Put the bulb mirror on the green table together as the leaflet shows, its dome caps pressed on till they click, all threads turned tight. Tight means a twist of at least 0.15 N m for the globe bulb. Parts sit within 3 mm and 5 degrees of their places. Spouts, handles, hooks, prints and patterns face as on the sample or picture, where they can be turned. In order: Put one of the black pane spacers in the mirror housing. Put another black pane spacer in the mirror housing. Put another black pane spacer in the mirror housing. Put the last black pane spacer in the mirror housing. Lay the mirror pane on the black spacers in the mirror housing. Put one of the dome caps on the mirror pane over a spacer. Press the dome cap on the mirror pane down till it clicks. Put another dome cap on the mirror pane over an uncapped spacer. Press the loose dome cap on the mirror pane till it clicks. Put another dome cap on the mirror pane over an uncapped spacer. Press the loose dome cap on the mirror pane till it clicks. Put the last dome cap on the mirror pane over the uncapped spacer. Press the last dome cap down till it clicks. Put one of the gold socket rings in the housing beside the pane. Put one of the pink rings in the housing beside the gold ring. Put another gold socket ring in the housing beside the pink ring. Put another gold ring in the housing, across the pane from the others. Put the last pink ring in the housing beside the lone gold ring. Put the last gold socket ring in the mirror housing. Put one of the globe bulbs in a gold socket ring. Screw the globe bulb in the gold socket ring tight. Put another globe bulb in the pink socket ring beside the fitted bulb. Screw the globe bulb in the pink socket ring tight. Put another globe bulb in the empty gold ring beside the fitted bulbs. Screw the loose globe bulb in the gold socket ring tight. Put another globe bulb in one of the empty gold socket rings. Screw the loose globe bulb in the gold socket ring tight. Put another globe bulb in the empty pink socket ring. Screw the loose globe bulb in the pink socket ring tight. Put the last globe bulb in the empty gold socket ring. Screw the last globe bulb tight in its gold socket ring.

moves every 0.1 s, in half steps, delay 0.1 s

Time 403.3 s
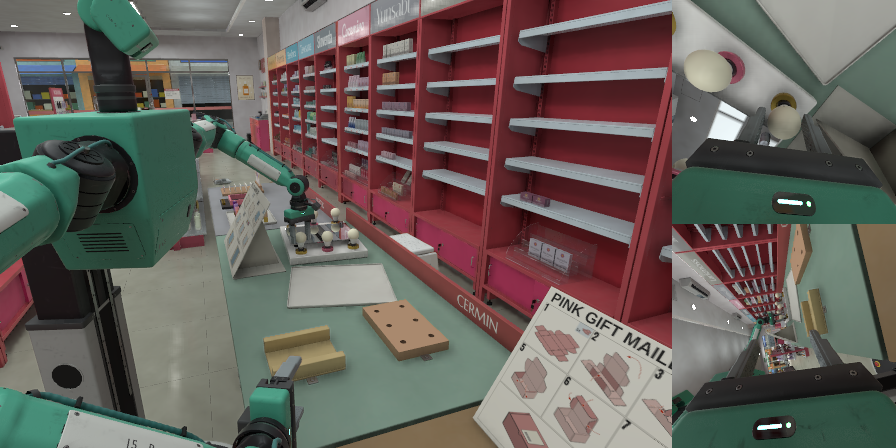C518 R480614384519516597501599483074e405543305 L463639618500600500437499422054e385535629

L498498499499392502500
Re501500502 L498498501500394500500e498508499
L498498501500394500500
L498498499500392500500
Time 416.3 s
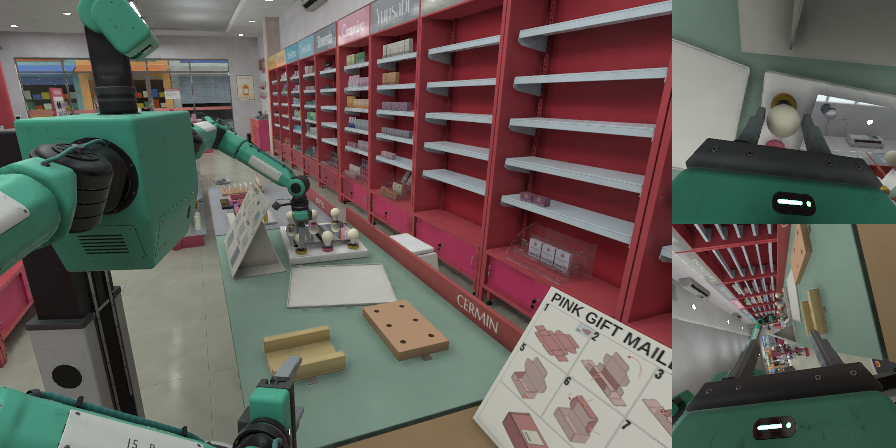C518 R480614384519516597501599483074e405543305 L463640619498600500468499595054e386536629

L499498498500412500500
L498498499500398500500
L498498501500394500500
L498498499500392500500
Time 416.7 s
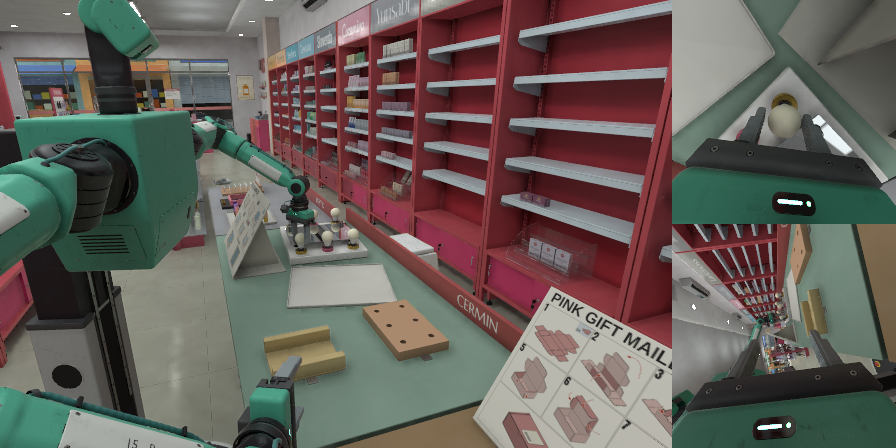C518 R480614384519516597501599483074e405543305 L463640619499600499409499541054e386536629

L498498499500392500500
L498498499502394501500
L498498499502394501500
L496500499500392500500
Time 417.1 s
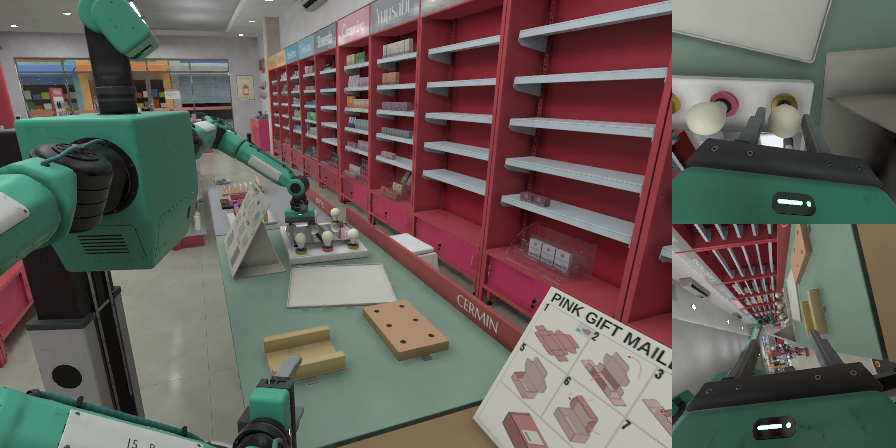C518 R480614384519516597501599483074e405543305 L463640618499600500404499472054e386536629

L498500499500392500500
L498498499500394500500
L498498499500394500500
L498498501499392502500
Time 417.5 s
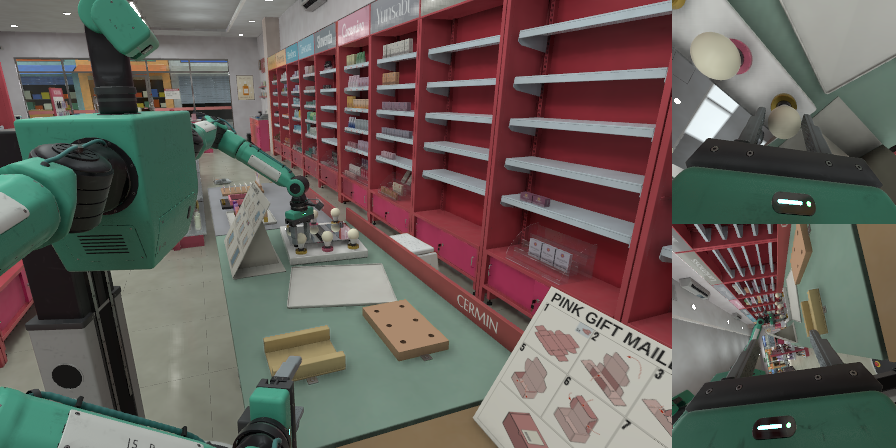C518 R480614384519516597501599483074e405543305 L463640618499600500454500411054e385535629

L498498499500394500500
L498498499500394500500
Re501500502 L498498499500392500500e498506499
L498498499500392500500
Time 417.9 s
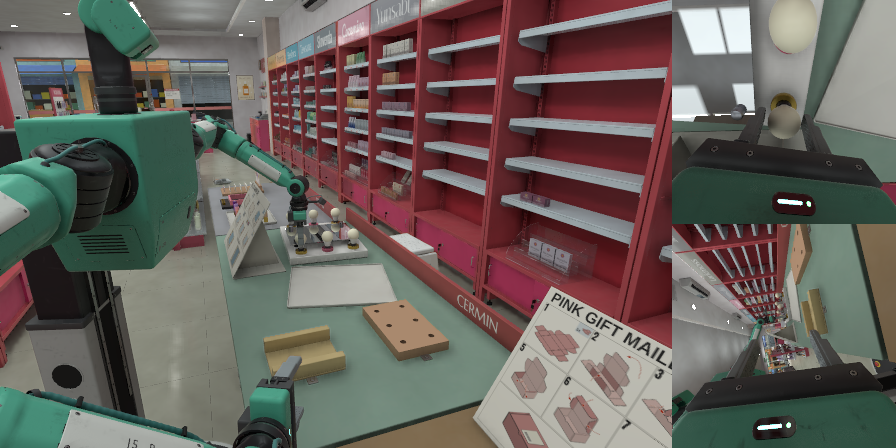C518 R480614384519516597501599483074e405543305 L463640619499600500532500405054e385536629

L500498500500394500500
L498500501500394500500
L498498499500394500500
L498498499500392500500
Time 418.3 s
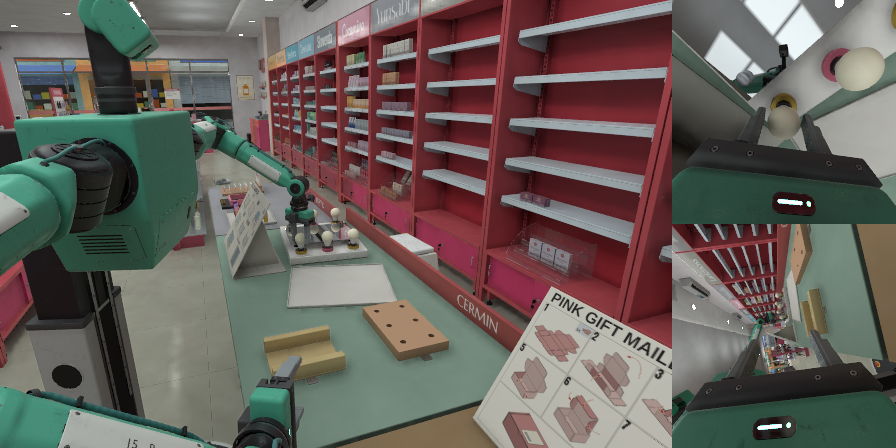C518 R480614384519516597501599483074e405543305 L463640619499600500590501457054e385536629

L498498499500392500500
L498498499500404500500
L498498499500424500500
L498500499500450500495
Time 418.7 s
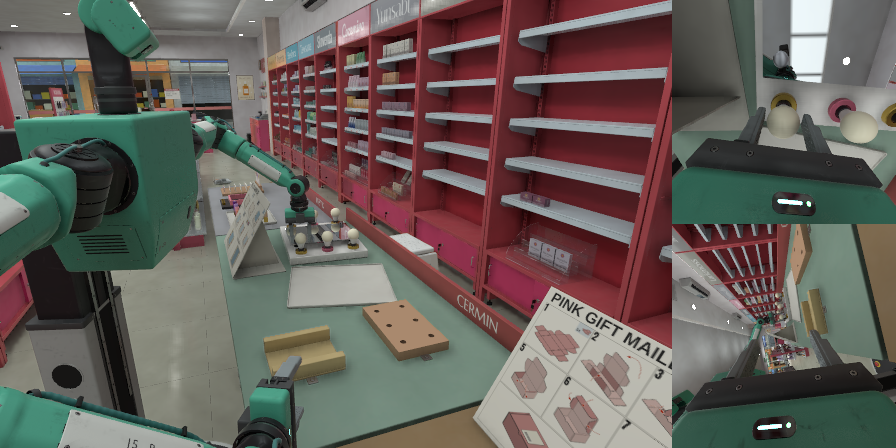C518 R480614384519516597501599483074e405543305 L463640619499600500596501526054e385536629

L498502499500478500500
L498502499
hold
hold
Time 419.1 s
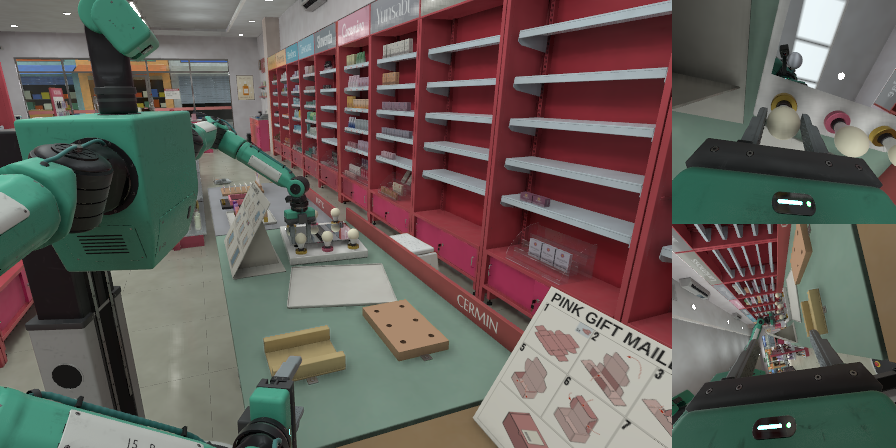C518 R480614384519516597501599483074e405543305 L463641619499600500593501536049e386536629

L498498499500500500495
hold
L500498500500500500495
hold
L500498500501504498495
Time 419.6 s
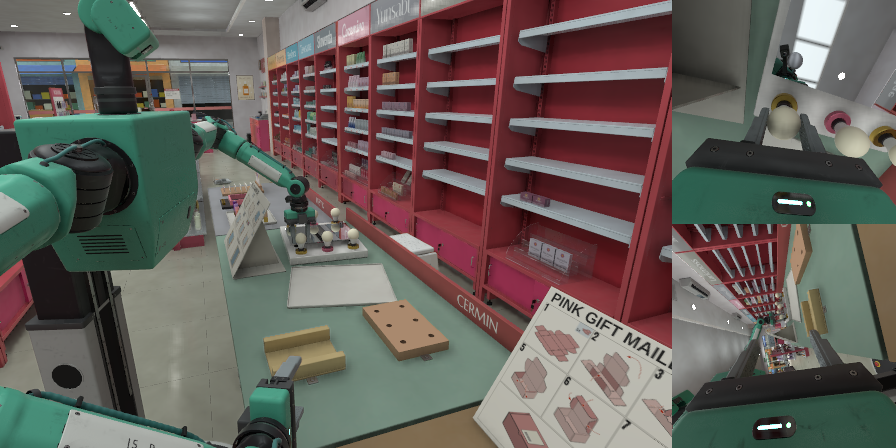C518 R480614384519516597501599483074e405543305 L463641619499600500594501535044e386536629

L500498500501526498500
L500498500500550500500
L500498500501576498500
L500498500499598498500
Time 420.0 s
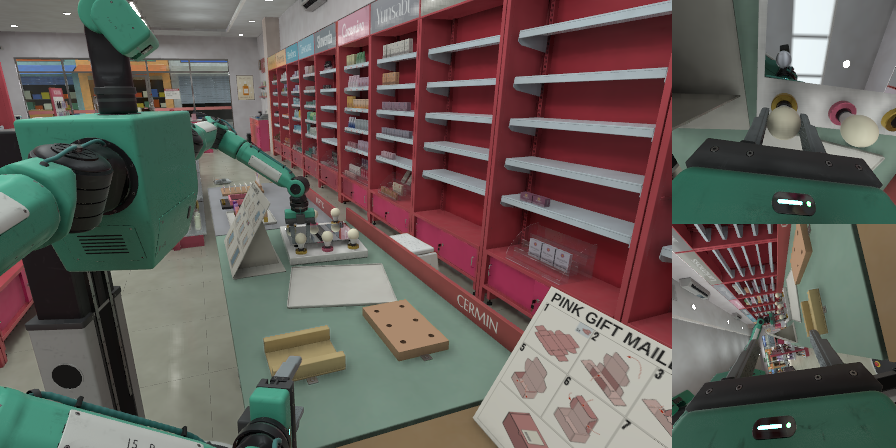C518 R480614384519516597501599483074e405543305 L463641619499600500600501491044e386536629

L500498500498606499500
L498498499501606498500
L498498499501608498500
L498498499499606498500
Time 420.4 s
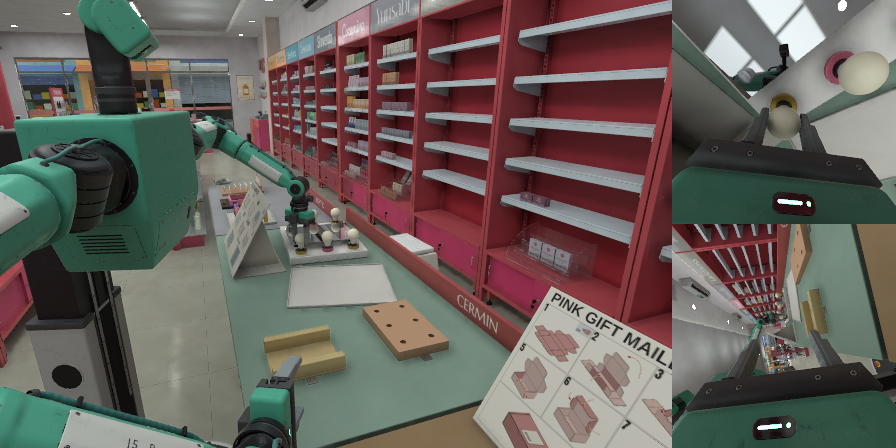C518 R480614384519516597501599483074e405543305 L463641619499600500570501429044e386536629

Re501500502 L498498499499606498500e496506501
L498498499498606499500
L498498499498608499500
L498496499498608499500
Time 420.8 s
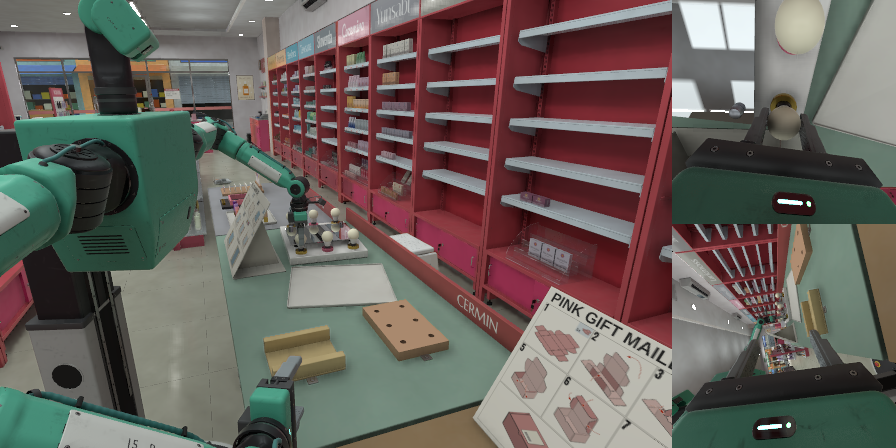C518 R480614384519516597501599483074e405543305 L463641618499600500487500401044e386536629

L498496499498608499500
L498496501498606499500
L498496501498606499500
L498496501498606499500
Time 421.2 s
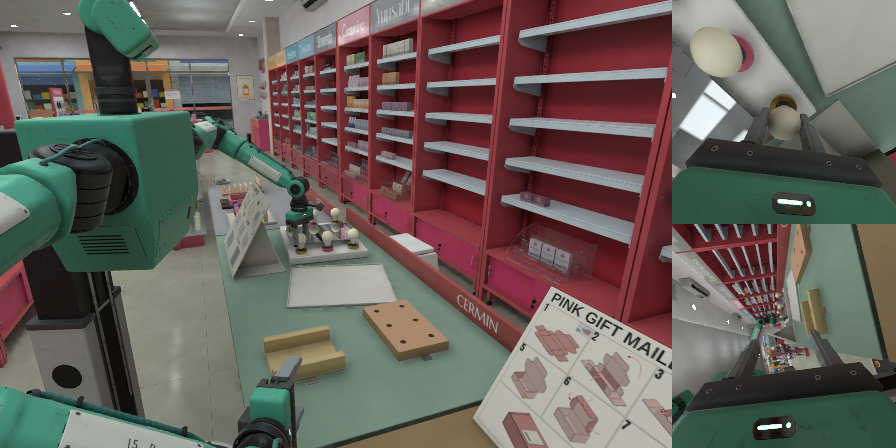C518 R480614384519516597501599483074e405543305 L463641618499600500420499440044e386536629

L498496501498608499500
L498496501500608500500
L499496502500606500500
L499496502500606500500
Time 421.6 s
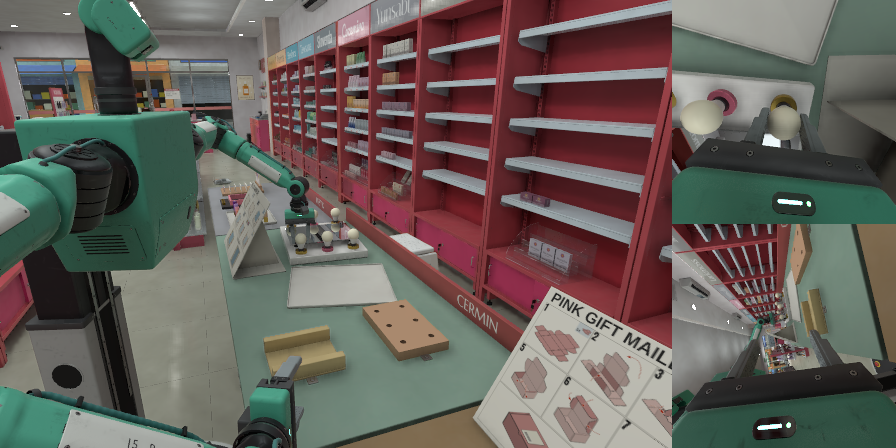C518 R480614384519516597501599483074e405543305 L463641618499600500400499507044e386536629

L499496502500608500500
L499496502500608500500
L499496502500606500500
L499494502501604498500
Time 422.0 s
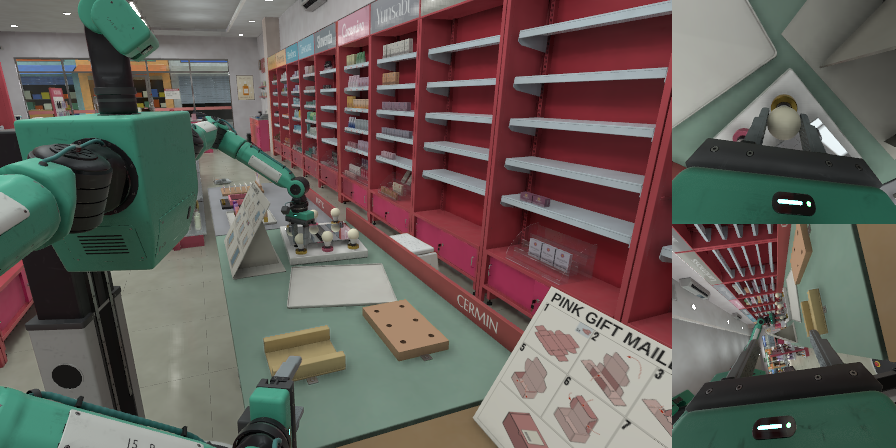C518 R480614384519516597501599483074e405543305 L463641618498600500435499576044e386536629

L499494502501588498500
L499494502500566500500
L498496499500538500500
hold
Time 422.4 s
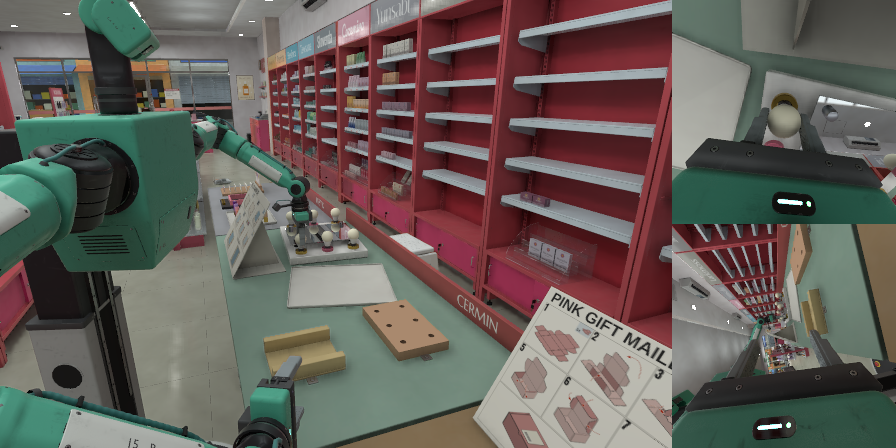C518 R480614384519516597501599483074e405543305 L463641619499600500479499598044e386536629

hold
L496496501500504500517
hold
hold
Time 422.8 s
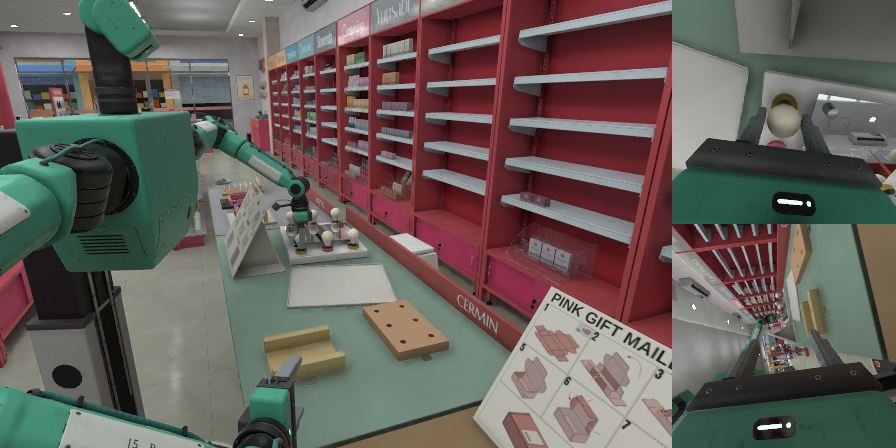C518 R480614384519516597501599483074e405543305 L463641619499600500480499598061e386535629

hold
L498496499
L498478499
L498456499
L499428498
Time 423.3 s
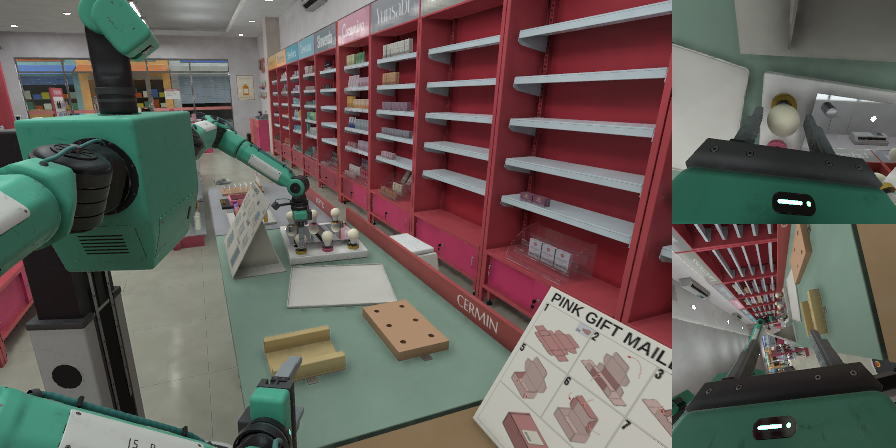C518 R480614384519516597501599483074e405543305 L463638619499600500481500598061e384534629

L499406491
L502402471
L509412449
L517436424
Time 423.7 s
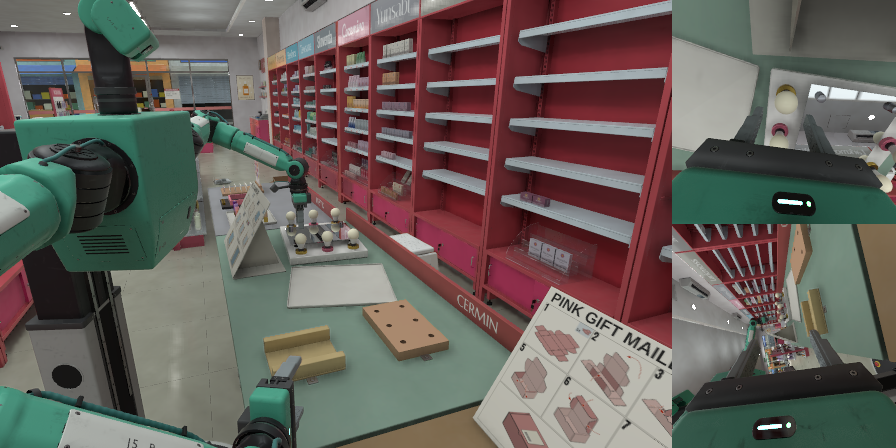C518 R480614384519516597501599483074e405543305 L464618614499600500481500598061e379530628

L518460405
L521472396
L522476394
L521478396
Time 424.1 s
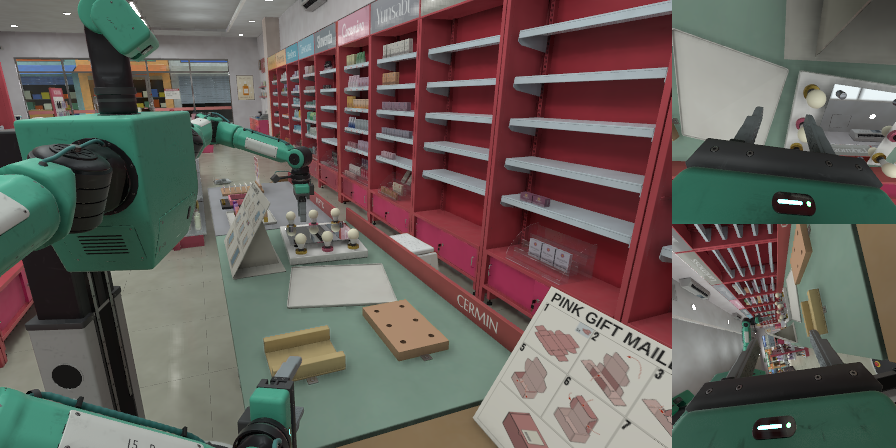C518 R480614384519516597501599483074e405543305 L469610594499600500481499598061e387535629

L519478395
L521478396
L521478396e589542489
L521478398
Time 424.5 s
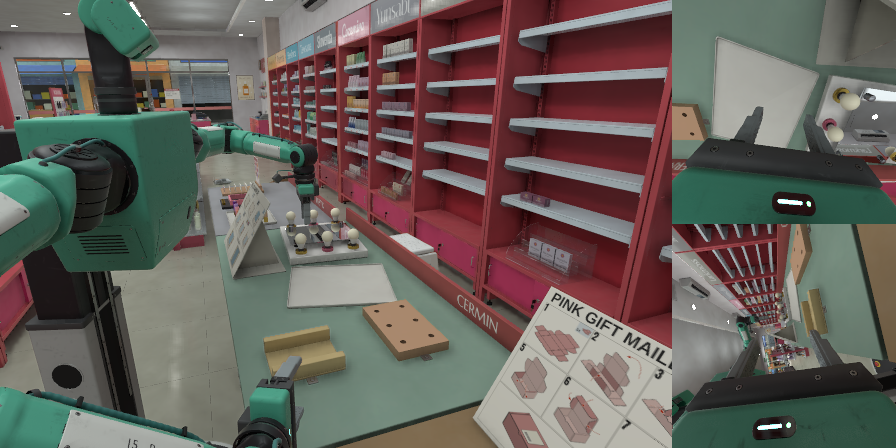C518 R480614384519516597501599483074e405543305 L474605571499600500481500598061e405545628

L518480405
L514484427
L508488452
L501494477
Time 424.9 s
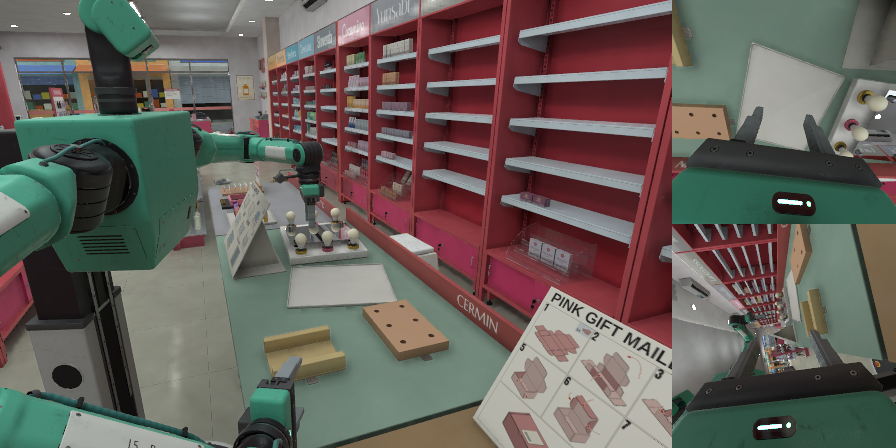C518 R480615384519516597501599483074e405543305 L478601552499600500481499598061e421551623

L498498493
hold
hold
hold
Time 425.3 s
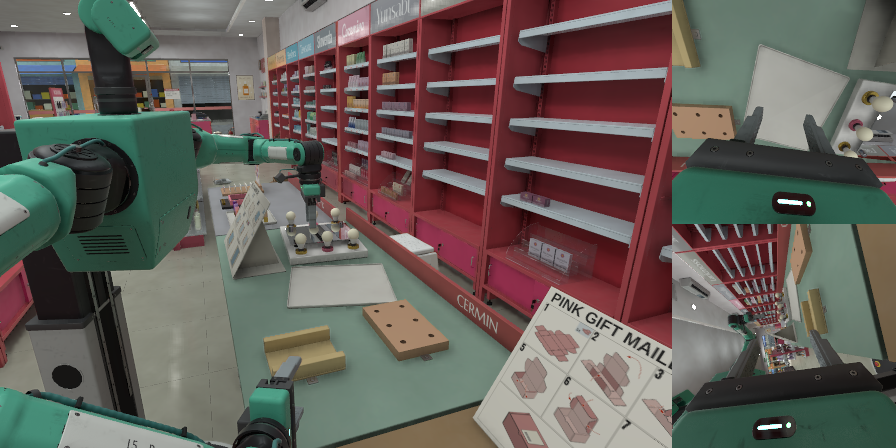C518 R480614384519516597501599483074e405543305 L478601550499600500481500598061e422551623

hold
L497500503
hold
hold
hold
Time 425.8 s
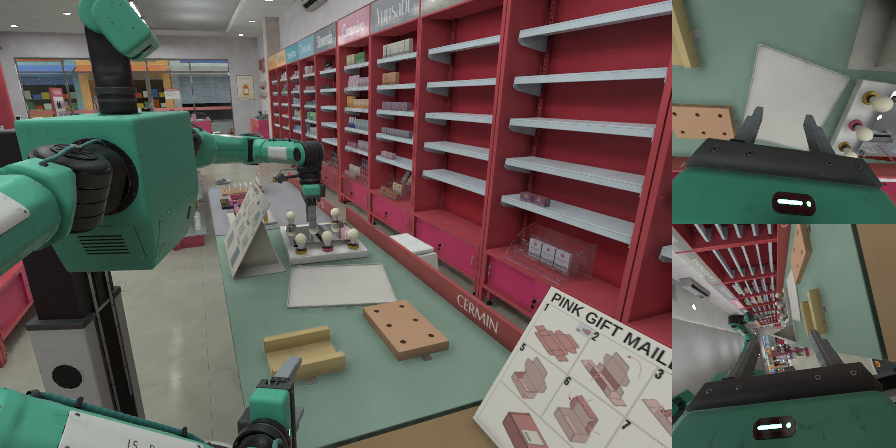C518 R480614384519516597501599483074e405543305 L478601550499600500481500598061e421551623

hold
hold
hold
hold
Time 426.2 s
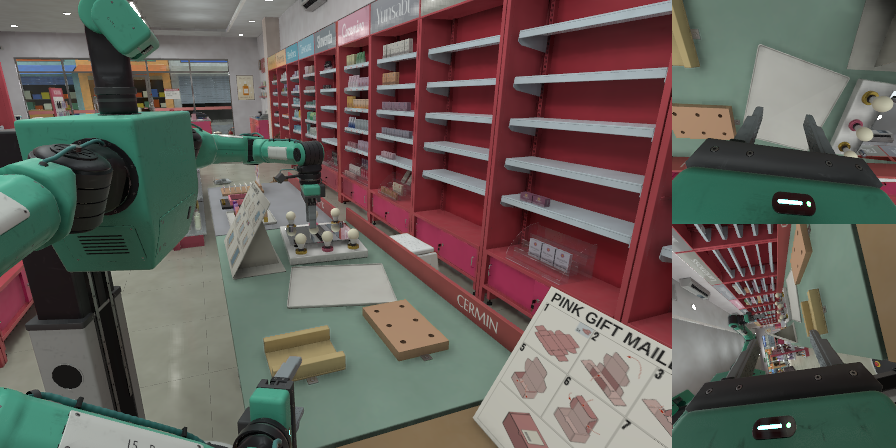C518 R480614384519516597501599483074e405543305 L478601550498600500481500598061e421551623

hold
hold
hold
hold
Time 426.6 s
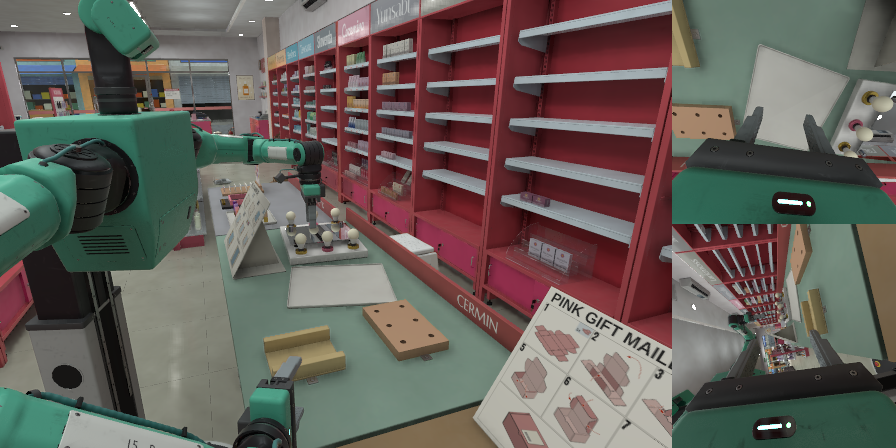C518 R480614384519516597501599483074e405543305 L478601550499600500481500598061e421551623

done
